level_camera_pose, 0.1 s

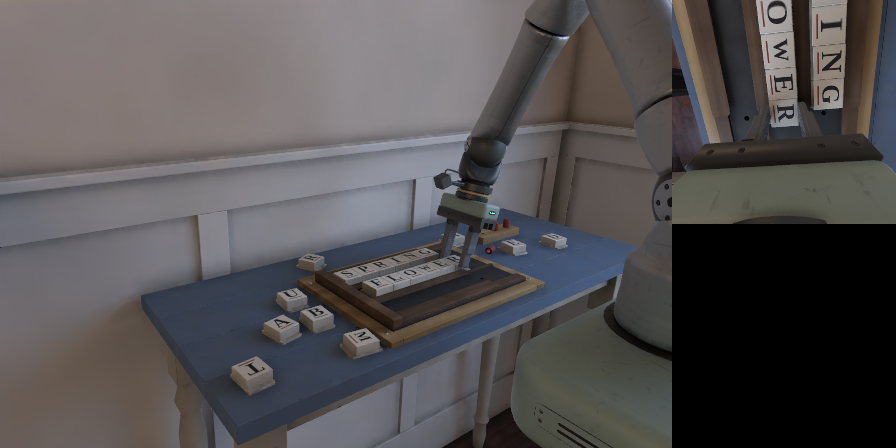R 242 373 928, -22 96 -15, -58 0 82, 39. Base. Camera 1212, 0 31 95, 100 -1 0
R561593482478596485442500582039 B500500500

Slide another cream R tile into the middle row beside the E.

R556594479478596485442500582030
